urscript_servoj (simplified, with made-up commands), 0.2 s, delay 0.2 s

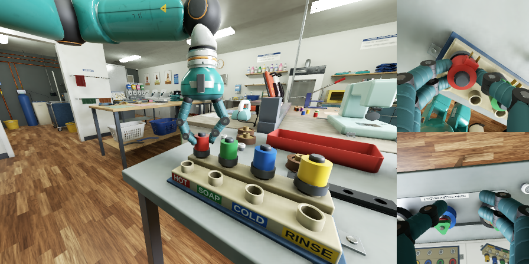R joints 119 88 -110 111 110 -77 -59, 404 -337 140, 1 0 -100, -15 99 0, 40, tips 0 -29 146, 12 28 147, -12 28 146. L joints 80 83 -66 121 -83 85 9, 378 275 89, 1 -1 -100, 66 -75 1, 23, tips 0 21 144, 12 -21 145, -12 -19 145. Torso joints 484. Base. Camera 170 67 188, 66 70 -28, 73 -68 0
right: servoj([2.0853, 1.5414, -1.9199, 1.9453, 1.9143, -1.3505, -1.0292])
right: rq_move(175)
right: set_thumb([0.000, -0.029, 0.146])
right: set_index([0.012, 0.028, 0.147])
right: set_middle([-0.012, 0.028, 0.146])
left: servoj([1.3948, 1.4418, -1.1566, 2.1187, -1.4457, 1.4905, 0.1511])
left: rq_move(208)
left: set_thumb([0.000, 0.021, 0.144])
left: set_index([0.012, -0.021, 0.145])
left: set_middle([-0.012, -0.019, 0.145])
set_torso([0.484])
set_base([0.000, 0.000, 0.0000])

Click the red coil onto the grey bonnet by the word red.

right: servoj([2.0947, 1.5487, -1.9157, 1.9510, 1.9136, -1.3566, -1.0261])
right: rq_move(174)
right: set_middle([-0.012, 0.027, 0.146])
left: servoj([1.3998, 1.4487, -1.1504, 2.1234, -1.4312, 1.4983, 0.1513])
left: rq_move(233)
left: set_thumb([0.000, 0.022, 0.144])
left: set_index([0.012, -0.022, 0.146])
left: set_middle([-0.012, -0.020, 0.145])
